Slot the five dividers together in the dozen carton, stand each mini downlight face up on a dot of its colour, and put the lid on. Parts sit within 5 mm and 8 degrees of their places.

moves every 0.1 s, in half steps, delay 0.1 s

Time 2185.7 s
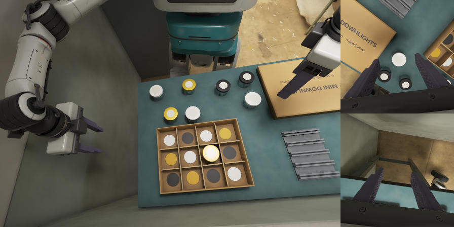C566 R416625279500600500491500600063e398566352 L566606310500600500436500423080e635545340

L478554518
L470570525
L466584529e482504472
L466590529e477504466
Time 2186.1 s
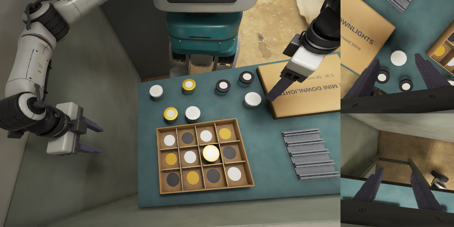C566 R416625279500600500491500600063e398566351 L562617314500600500436500423080e633547337

L472586524e475510464
L478574518e475514466
L488556510e486514478
L494538504
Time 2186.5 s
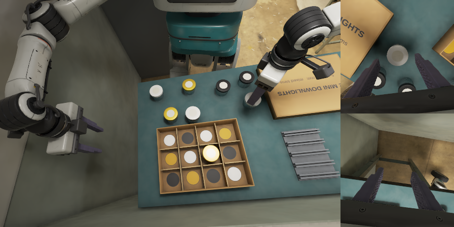C566 R416625279500600500491500600063e398566351 L556636319501600500436501423080e627548329

L498520500
hold
hold
hold
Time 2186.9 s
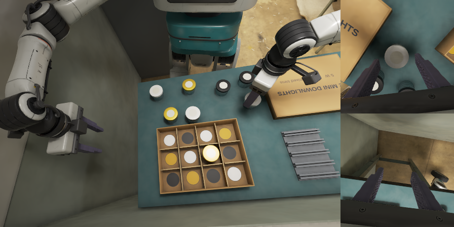C566 R416625279500600500491500600063e398566351 L555641320500600500436500423080e626550327

L506484496
L512466492
L516446486
L522430480
